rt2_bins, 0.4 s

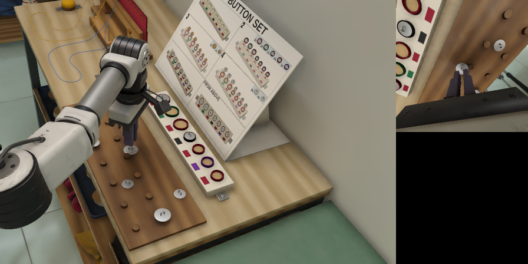R 646 107 49, 1 1 -100, -34 -94 -1, 9. Camera 716 -663 774, 8 74 -67, 100 -2 10

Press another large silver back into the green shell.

0 128 128 116 128 128 128 233
